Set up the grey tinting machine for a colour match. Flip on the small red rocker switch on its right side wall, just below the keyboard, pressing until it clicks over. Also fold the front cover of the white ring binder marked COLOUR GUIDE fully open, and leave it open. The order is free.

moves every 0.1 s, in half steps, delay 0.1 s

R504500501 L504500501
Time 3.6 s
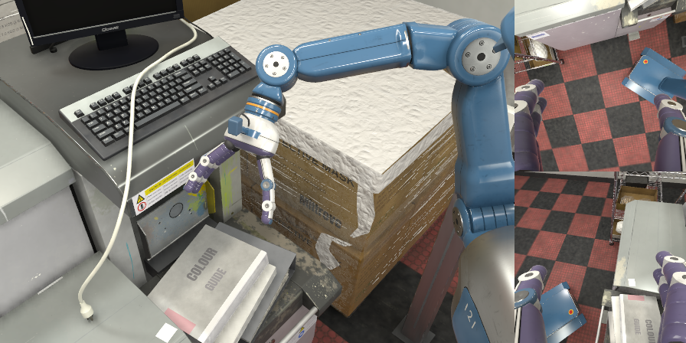C543 R489651391464568437413501550126t500425646i512574647m488574647e597602428 L501643282482597517587507549126t500575645i512426647m488426647e598598277

R505494519501502496500
R506494543504502488500
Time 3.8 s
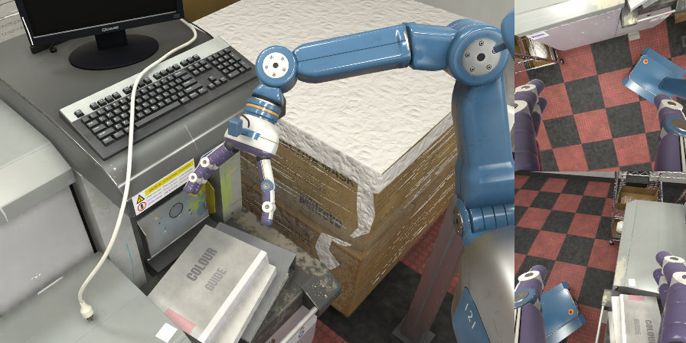C543 R489651391464569437413501550126t500425646i512574647m488574647e596602428 L501643282482597517587507549126t500575645i512426647m488426647e598598277

R505492578509504481500
R507492608514508476500
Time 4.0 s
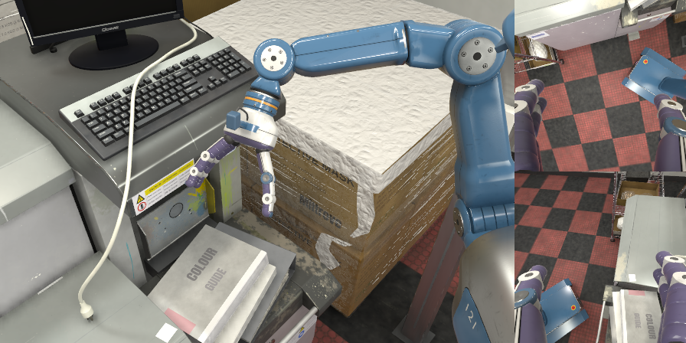C543 R489650397467571438414504551126t500425646i512574647m488574647e596603430 L502643282482597517587507549126t500575645i512426647m488426647e598598277

R512490625518514474500 L504500501
R520492630522518475500
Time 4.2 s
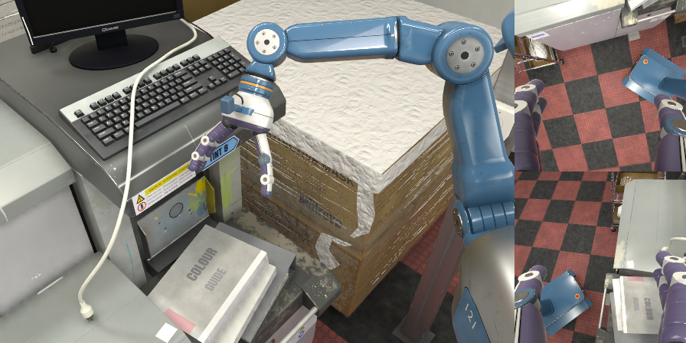C543 R489650409472577443416509554126t500425646i512574647m488574647e593605433 L501643282482597517587507549126t500575645i512426647m488426647e598598277

R525490631524524477500
R530488628526526477500
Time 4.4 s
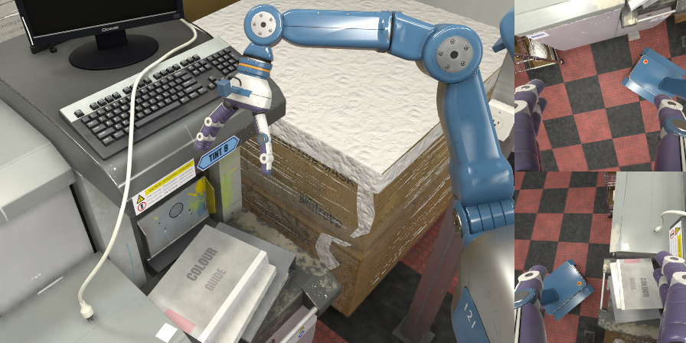C543 R491649422475583450421512560126t500425646i512574647m488574647e591607437 L501643282482597517587507549126t500575645i512426647m488426647e598598277

R532486626525530479500
R535488624527532482500
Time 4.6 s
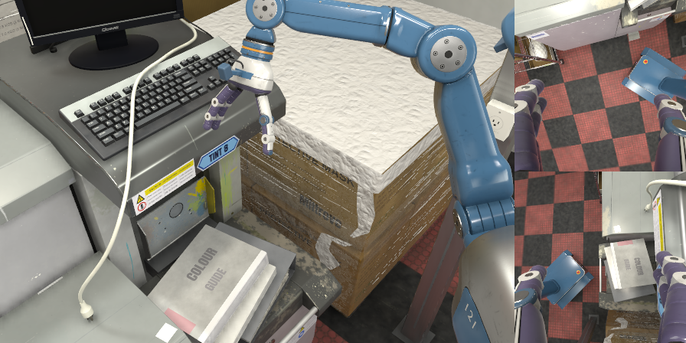C543 R493648435477589460428512568126t500425646i512574647m488574647e590609440 L502643282482597517587507549126t500575645i512426647m488426647e598598277

R538486625526536486500
R543486621526536488500
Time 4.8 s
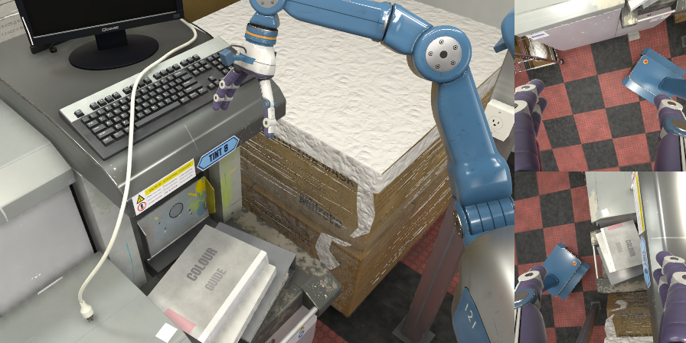C543 R495647448478593470437510577126t500425646i512574647m488574647e589611442 L501643282482597517587507549126t500575645i512426647m488426647e598598277

R549484622526538488500
R551486621526540490500
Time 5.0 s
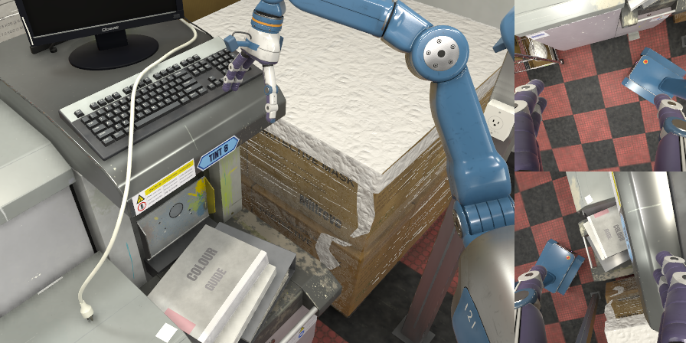C543 R499646462479596481447505585126t500425646i512574647m488574647e589612445 L501643282482597517587507549126t500575645i512426647m488426647e598598277

R554488617525542492500
R556488615525544494500
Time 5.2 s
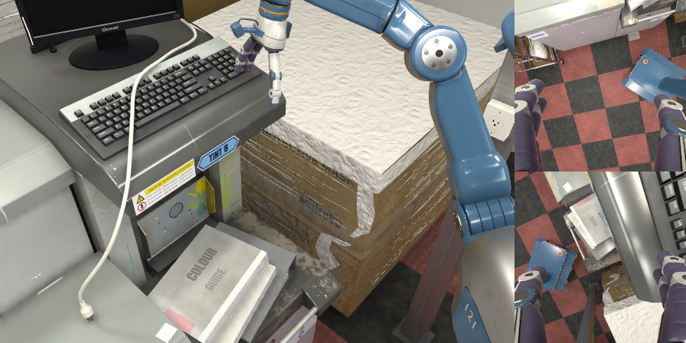C543 R503644474480598492460499592126t500425646i512574647m488574647e589614447 L501643282482597517587507549126t500575645i512426647m488426647e598598277

R558490614525544494500
R562492614527544496500
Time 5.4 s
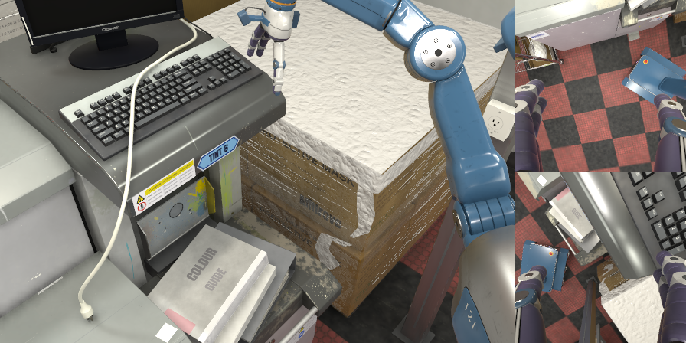C543 R508643486481598503474493596126t500425646i512574647m488574647e590615449 L501643282482597517587507549126t500575645i512426647m488426647e598598277

R564498614527546498500
R565502612526546500500
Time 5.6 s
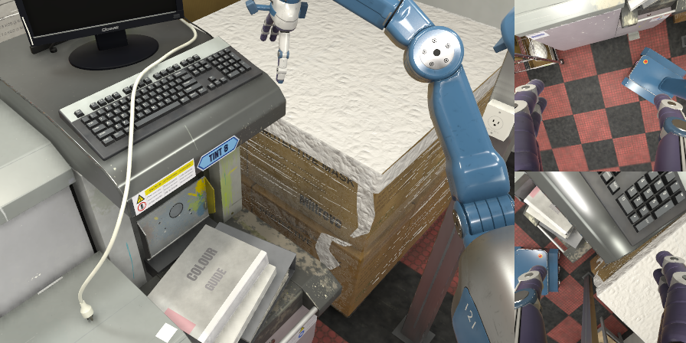C543 R513642499484598514489484598126t500425646i512574647m488574647e590617451 L501643282482597517587507549126t500575645i512426647m488426647e598598277

R563510612524546503500
R560518616523546505500
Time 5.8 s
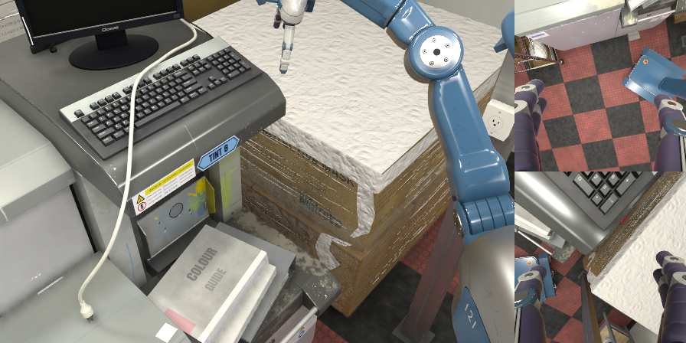C543 R519643511487596524505476597126t500425646i512574647m488574647e592619454 L501643282482597517587507549126t500575645i512426647m488426647e598598277

R552532613521546511500
R542548611520546515500
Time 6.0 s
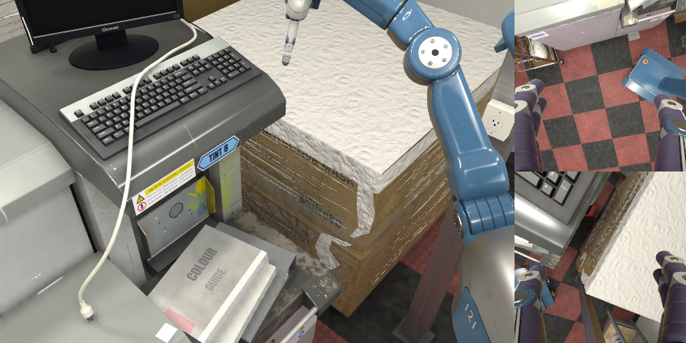C543 R524645523489594533521470593126t500425646i512574647m488574647e592622457 L502643282482597517587507549126t500575645i512426647m488426647e598598277

R530566601513544522500
R513582589506542529500
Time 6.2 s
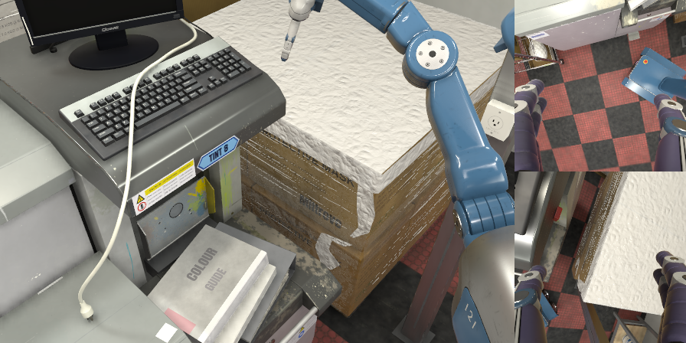C543 R526650535489591540537467587126t500425646i512574647m488574647e593626461 L501643282482597517587507549126t500575645i512426647m488426647e598598277

R500586567499536532500
R494580544493530531500
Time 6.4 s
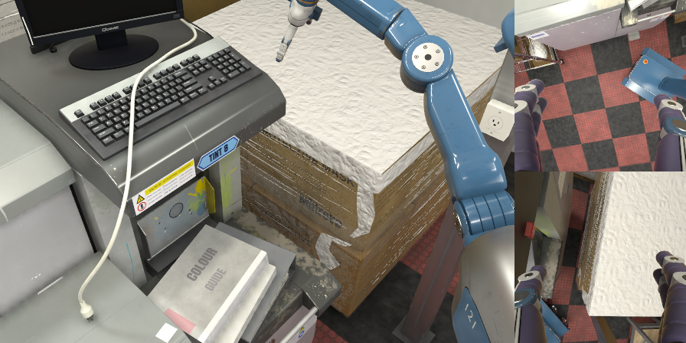C543 R526659544485590542553472580126t500425646i512574647m488574647e594630465 L502643282482597517587507549126t500575645i512426647m488426647e598598277

R493562521492522527500
R497544508493516521500
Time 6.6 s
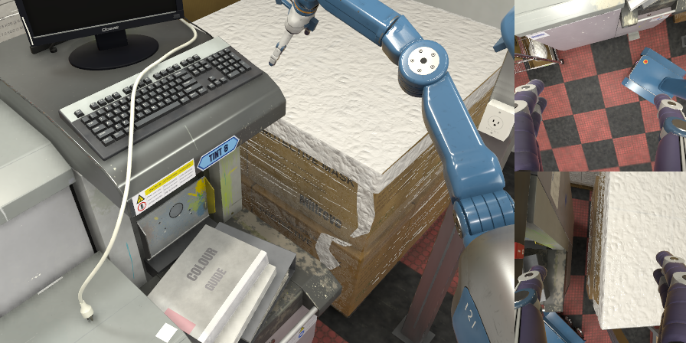C543 R524666549480589540563480575126t500425646i512574647m488574647e594635468 L501643282482597517587507549126t500575645i512426647m488426647e598598277

R502524498496508514500
hold
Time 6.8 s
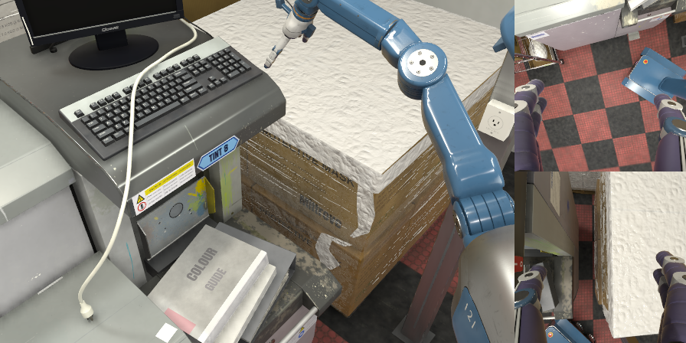C543 R523670550477589539567485573126t500425646i512574647m488574647e594637470 L501643282482597517587507549126t500575645i512426647m488426647e598598277

R511502492
hold
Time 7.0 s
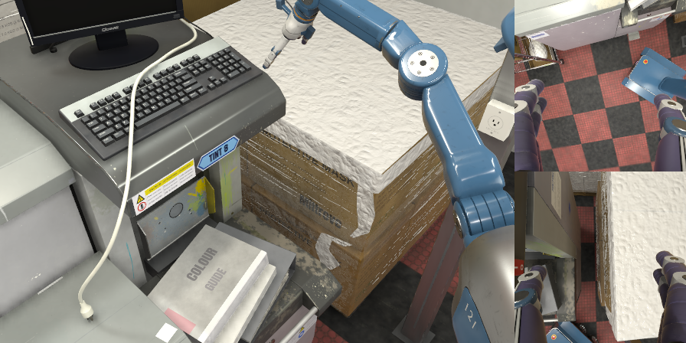C543 R522671550475588539568487572126t500425646i512574647m488574647e595638470 L501643282482597517587507549126t500575645i512426647m488426647e598598277

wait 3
R516500490
hold
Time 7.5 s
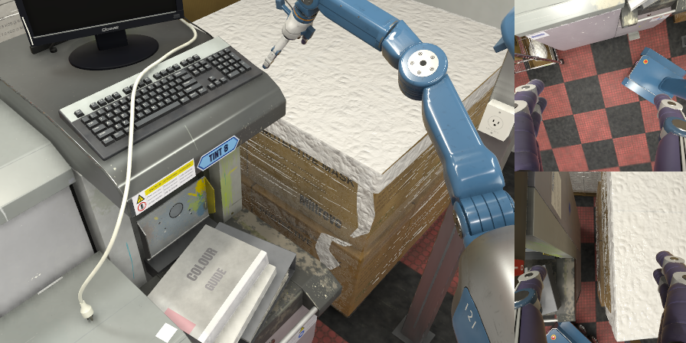C543 R522671550475588539568487572126t500425646i512574647m488574647e595638470 L501643282482597517587507549126t500575645i512426647m488426647e598598277

R516500490
hold
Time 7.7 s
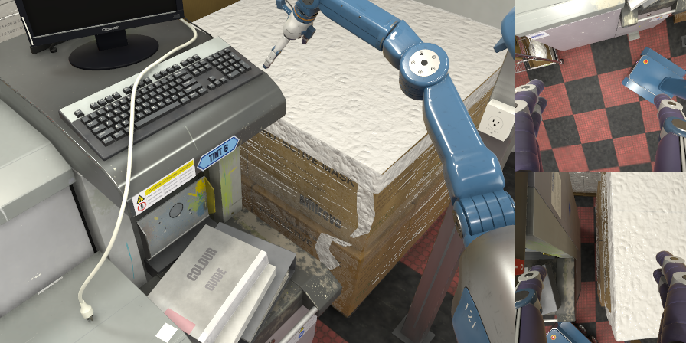C543 R522670550475588539568487572126t500425646i512574647m488574647e595638470 L501643282482597517587507549126t500575645i512426647m488426647e598598277

R514502490
R512504490
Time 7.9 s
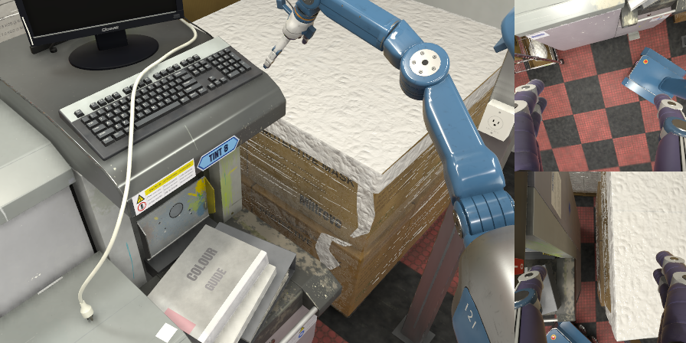C543 R522670550475588539568487572126t500425646i512574647m488574647e596638470 L501643282482597517587507549126t500575645i512426647m488426647e598598277

R508512489497500504500
R504520488493500509500
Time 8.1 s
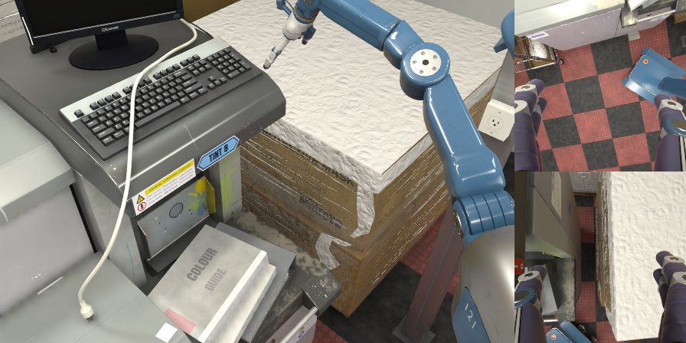C543 R522671550474588539568488572126t500425646i512574647m488574647e596638470 L501643282482597517587507549126t500575645i512426647m488426647e598598277

R496530485486500514500
R490536482483500518500
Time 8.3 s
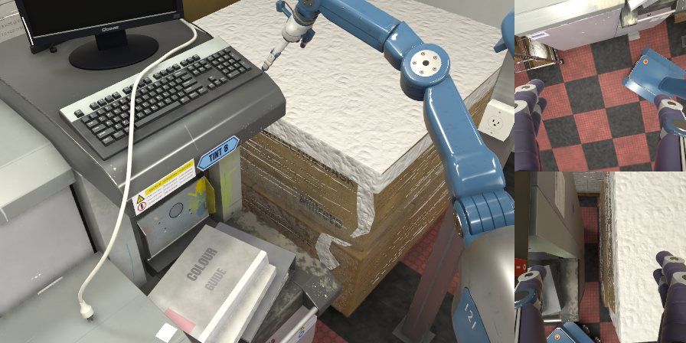C543 R521673550471589536568493573126t500425646i512574647m488574647e596639471 L501643282482597517587507549126t500575645i512426647m488426647e598598277

R491532478486500516500
R493520477488500512500
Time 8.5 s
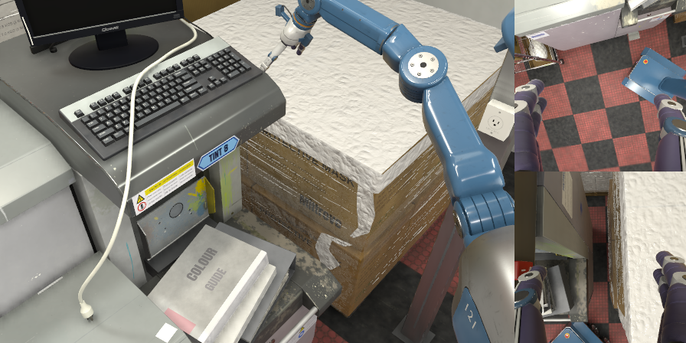C543 R518677548466589531568501573126t500425646i512574647m488574647e596641472 L501643282482597517587507549126t500575645i512426647m488426647e598598277

R499510480493498509500
R501506480495496507500
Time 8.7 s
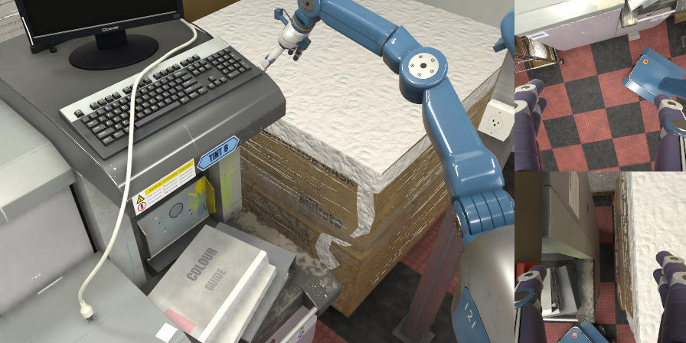C543 R516679547463589527568506573126t500425646i512574647m488574647e596642473 L501643282482597517587507549126t500575645i512426647m488426647e598598277

R501504482495496507500
R502502484495496507500
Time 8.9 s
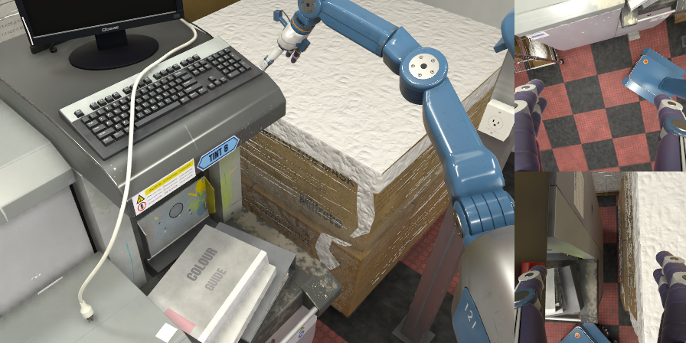C543 R515679546460588525567509574126t500426646i512574647m488574647e597643473 L501643282482597517587507549126t500575645i512426647m488426647e598598277

R502502484497496508500
R502502484497496506500t500498499
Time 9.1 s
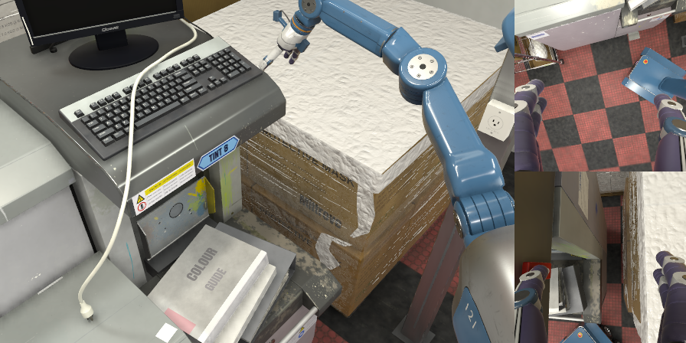C543 R514679546458588523566512575126t500427646i512574647m488574647e596643473 L502643282482597517587507549126t500575645i512426647m488426647e598598277

Rt500496499
Rt500494498
